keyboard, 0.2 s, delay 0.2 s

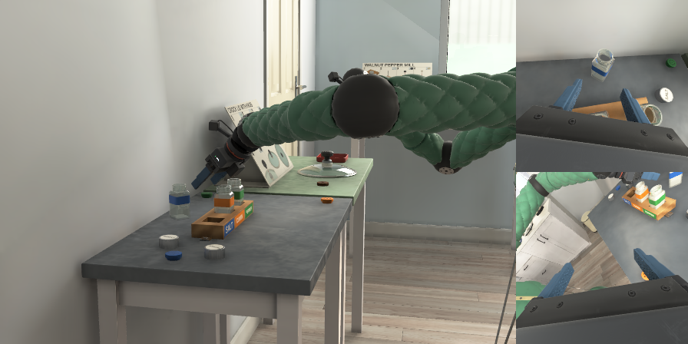R 252 182 1937, -26 49 -83, -79 39 48, 110. L -136 320 1711, -62 68 39, 54 2 84, 70. Camera 1188, 0 17 99, 100 1 0

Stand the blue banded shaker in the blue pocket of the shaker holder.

L> a23 r7 w11 e7 l1
